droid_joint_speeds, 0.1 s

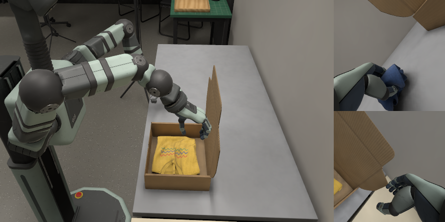R joints 154 24 42 96 51 -20 -21, 549 -172 1129, 0 0 -100, 100 1 0, 40, tips 12 13 104, 18 65 105, 3 66 105, -10 66 102. L joints 119 53 -5 109 -37 36 -69, 518 379 808, 41 1 -91, -91 -1 -41, 12, tips 13 -28 104, 18 -53 105, 3 -53 105, -11 -50 102. Torso joints 690. Base. Camera 505 -791 1702, -4 78 -63, 100 5 0

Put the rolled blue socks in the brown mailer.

[0.00, 0.00, 0.00, 0.00, 0.00, 0.00, 0.00, 0.51, 0.000, 0.000, 0.000, 0.000, 0.000, 0.000, 0.000, 0.000, 0.000, 0.000, 0.000, 0.000, 0.29, 0.00, -0.14, 0.13, 0.12, -0.03, 0.05, 1.00, 0.000, 0.011, 0.005, 0.000, 0.000, 0.000, 0.000, 0.000, 0.000, -0.002, 0.009, 0.008, 0.000, 0.000, 0.000, 0.00]
